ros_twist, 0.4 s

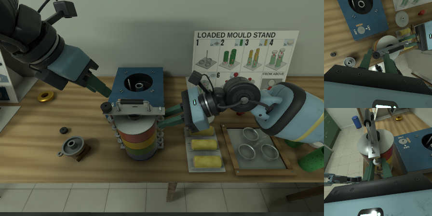R 433 -2 972, 0 86 -50, 100 0 1, 21. L 441 147 1083, 28 -29 -91, -51 -85 12, 35. Base. Head 0 50. Camera 185 0 1320, 64 0 -77, 0 -100 0

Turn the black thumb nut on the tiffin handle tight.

right_twist: {linear: {x: 0.000, y: 0.000, z: 0.000}, angular: {x: 0.00, y: 0.00, z: 0.00}}
right_gripper: {position: 0.000}
left_twist: {linear: {x: -0.002, y: 0.002, z: -0.002}, angular: {x: -0.13, y: 0.36, z: 1.89}}
left_gripper: {position: 0.035}
cmd_vel: {linear: {x: 0.000, y: 0.000}, angular: {z: 0.000}}
head: {pan: 0.00, tilt: 0.00}
